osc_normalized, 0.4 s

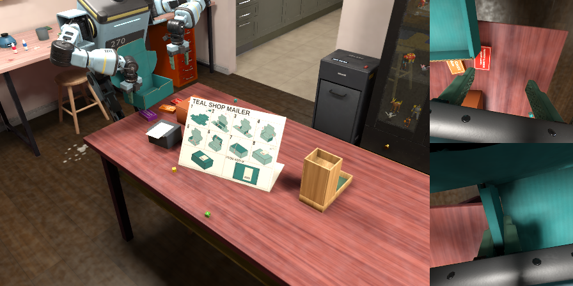R 404 -204 86, -14 -2 -99, -16 99 0, 9. L 467 87 205, 0 1 -100, 11 99 1, 79. Base. Camera 1922 -1111 1006, -58 57 -58, 72 69 -3

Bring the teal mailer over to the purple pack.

[0.000, 0.000, 0.000, 0.000, 0.000, 0.000, 1.00, 0.000, 0.000, 0.000, 0.000, 0.000, 0.000, -0.44, 0.005, -0.434, -0.001]
